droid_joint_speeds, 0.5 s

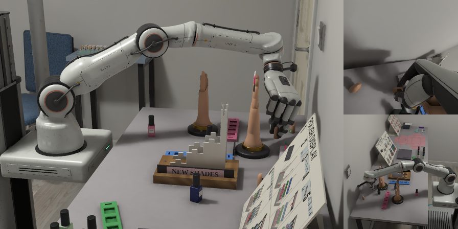R joints -21 56 45 -71 103 46, 773 129 50, -21 -14 -97, 55 -83 0, 4, tips 21 47 177, 23 81 178, 9 64 89, -14 60 79, -31 60 72. Torso joints 389. Base. Camera 694 -1384 627, -17 93 -33, 98 18 -1

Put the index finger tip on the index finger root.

[-0.04, -0.19, -0.15, -0.15, 0.29, -0.42, 1.00, 0.000, 0.000, 0.000, 0.000, 0.000, 0.000, 0.000, 0.000, 0.000, 0.000, 0.000, 0.000, 0.000, 0.000, 0.000, 0.000, 0.000, 0.000, 0.000]
